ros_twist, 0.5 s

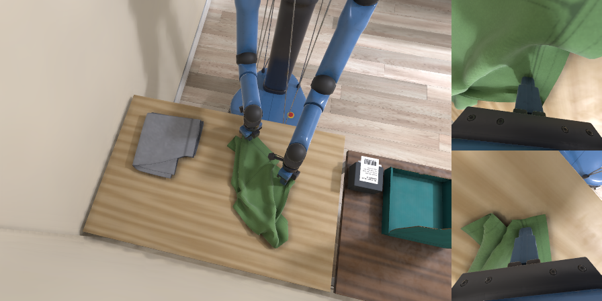R 524 -89 16, 6 0 -100, -76 64 -5, 0. L 701 107 19, 30 0 -95, -84 47 -26, 0. Base. Camera 1038 -59 1280, -32 -9 -94, -23 97 -2

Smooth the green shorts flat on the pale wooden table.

right_twist: {linear: {x: -0.025, y: -0.030, z: 0.000}, angular: {x: -0.01, y: -0.01, z: 0.26}}
right_gripper: {position: 0.000}
left_twist: {linear: {x: -0.098, y: 0.038, z: -0.001}, angular: {x: -0.05, y: 0.09, z: 0.17}}
left_gripper: {position: 0.000}
cmd_vel: {linear: {x: 0.000, y: 0.000}, angular: {z: 0.000}}
